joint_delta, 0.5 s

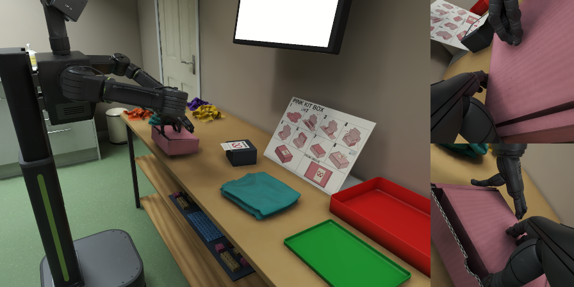R joints 77 30 -101 117 39 -70 77, 442 -9 851, -7 -3 -100, 92 38 -8, 77, tips 14 9 106, 15 96 101, 1 100 100, -11 91 101, -23 84 88. L joints 87 34 -120 84 113 -24 -32, 547 92 802, 0 0 -100, -41 91 0, 81, tips 13 30 90, 17 -109 90, 3 -110 92, -10 -109 89, -25 -102 73. Torso joints 703. Base. Camera -45 -1290 1379, 46 79 -40, 86 -51 0

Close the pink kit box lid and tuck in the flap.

R473515471525402517544484t501520498i501477507m502484505r501495501l500502499 L550568537581514447475500t500487510i501516512m500516511r500517512l501513511 T499 B500500500
